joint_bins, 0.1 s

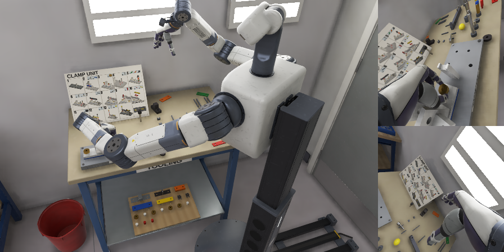R joints 79 15 -43 96 41 -115 49, 592 -73 462, 0 0 -100, 100 0 0, 96, tips 15 -12 123, 21 106 124, 4 106 125, -13 107 122, -28 104 102. L joints 55 36 -56 51 97 -69 -75, 634 274 74, -1 0 -100, -27 96 0, 13, tips 15 -27 124, 16 -64 126, 7 -45 63, -10 -43 56, -22 -42 51. Torso joints 836. Base. Camera -319 777 1015, 51 -58 -63, -74 -67 2

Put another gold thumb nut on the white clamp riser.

128 128 128 128 128 128 128 255 128 128 128 128 128 128 128 128 128 128 128 128 128 128 128 127 128 128 128 128 129 127 0 128 128 128 128 128 128 128 128 128 128 128 128 128 128 128 128 128 128 128
